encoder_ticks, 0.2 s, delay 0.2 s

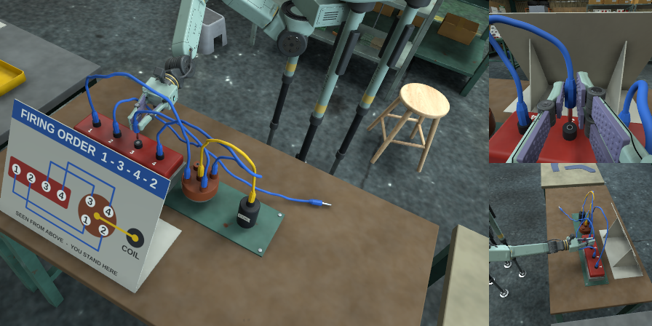R joints 32 120 -110 107 -29 -26 -32, 852 325 1026, 66 75 -6, 75 -66 0, 14. Torso joints 592. Base. Camera 940 1063 1742, -33 -56 -76, -92 36 13
2413,3416,797,3263,1721,1751,1688,14,592,0,0,2048

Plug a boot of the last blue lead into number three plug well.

2412,3407,796,3260,1716,1752,1686,1,593,0,0,2048
